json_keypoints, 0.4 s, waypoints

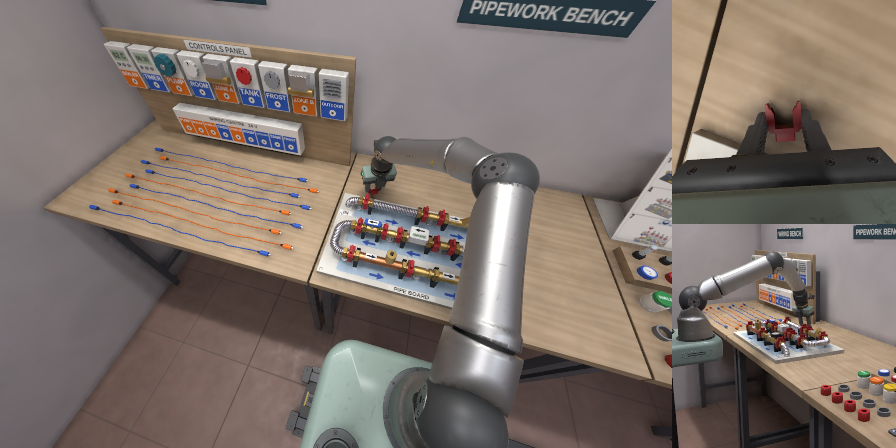R 689 219 20, 23 11 -97, 44 -90 0, 39. Base. Camera 3 170 707, 57 16 -81, 27 -96 0
{"arm": {"points": [661.8, 205.7, 135.9, 676.4, 245.7, 19.9, 702.3, 193.2, 19.8]}, "base": [0.0, 0.0, 0.000]}

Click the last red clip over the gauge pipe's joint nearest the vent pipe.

{"arm": {"points": [700.2, 209.9, 145.1, 715.2, 246.1, 29.1, 738.9, 203.7, 29.1]}, "base": [0.0, -0.2, 0.000]}
